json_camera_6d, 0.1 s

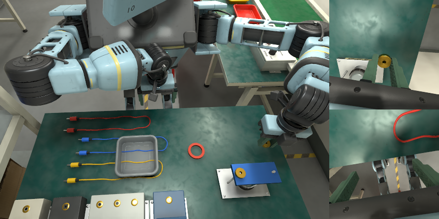R -27 -34 738, -2 55 84, -99 8 -7, 110. L 316 103 595, -3 55 83, 99 10 -3, 24. Base. Camera 644, 2 -55 -83
{"right": {"position": [-0.027, -0.034, 0.738], "rotation": [0.111, 0.832, -0.544, -0.994, 0.084, -0.074], "gripper": 0.110}, "left": {"position": [0.316, 0.103, 0.595], "rotation": [0.099, -0.826, 0.555, 0.995, 0.099, -0.029], "gripper": 0.024}, "base": [0.000, 0.000, 0.000]}

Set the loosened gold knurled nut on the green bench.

{"right": {"position": [-0.027, -0.034, 0.738], "rotation": [0.111, 0.832, -0.544, -0.994, 0.084, -0.075], "gripper": 0.110}, "left": {"position": [0.319, 0.107, 0.623], "rotation": [0.525, -0.701, 0.483, 0.851, 0.452, -0.268], "gripper": 0.000}, "base": [0.000, 0.000, 0.000]}
